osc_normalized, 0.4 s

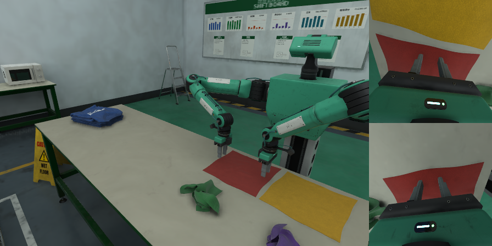R 385 -273 846, 0 0 -100, -100 -1 0, 40. L 379 -19 844, 0 0 -100, 100 2 0, 41. Base. Camera 1298 297 1459, -67 -64 -37, -69 72 0

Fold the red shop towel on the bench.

[-0.001, 0.003, -0.108, 0.002, 0.002, -0.014, 0.27, 0.012, 0.002, -0.108, 0.002, 0.002, -0.013, 0.26, 0.000, 0.000, 0.000]
